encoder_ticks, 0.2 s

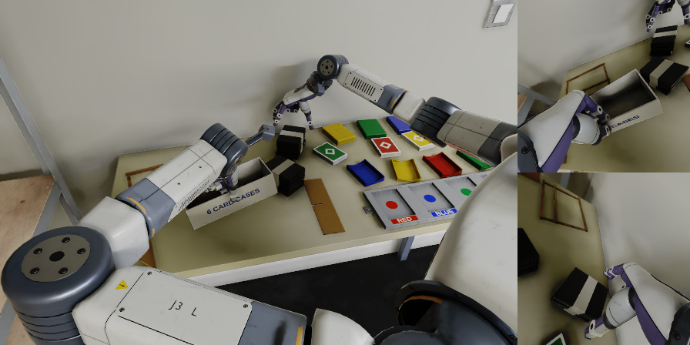R joints 66 33 -42 50 69 -68 -28, 742 -323 85, 0 0 -100, 86 52 0, 96, tips 15 -12 123, 24 106 124, 7 106 125, -10 40 66, -22 40 59. L joints 95 35 -99 104 66 -62 71, 572 55 127, -11 -14 -98, -98 17 9, 0, tips 14 -38 124, 23 -49 125, 5 -52 125, -10 -43 56, -22 -42 51. Torso joints 686. Base. Camera 69 378 671, 60 -49 -63, -65 -76 -3
2800,2425,1568,2617,2838,1280,1727,96,15,-12,123,24,106,124,7,106,125,-10,40,66,-22,40,59,3132,2445,927,3233,2804,1344,2851,0,14,-38,124,23,-49,125,5,-52,125,-10,-43,56,-22,-42,51,686,0,0,2048

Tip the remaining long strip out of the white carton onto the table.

2800,2425,1568,2616,2838,1280,1727,96,15,-12,123,24,106,124,7,106,125,-10,40,66,-21,40,59,3118,2479,899,3282,2668,1368,2864,0,20,-61,114,21,-40,122,5,-44,121,-10,-43,55,-21,-41,51,686,0,0,2048
